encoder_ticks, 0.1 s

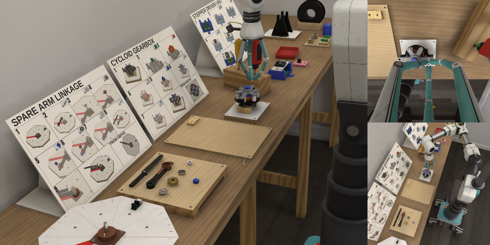R joints 87 64 -85 118 -92 91 -8, 413 -232 114, 0 0 -100, -47 -88 0, 5, tips 0 -8 199, 7 4 200, -9 5 200. Torso joints 339. Camera -207 1316 770, 46 -77 -44, -88 -48 -6
3042,2779,1076,3395,998,3083,1960,5,0,-8,199,7,4,200,-9,5,200,339

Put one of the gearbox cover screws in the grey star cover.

3027,2793,1070,3391,981,3069,1943,0,0,-5,198,1,1,198,-3,1,197,339
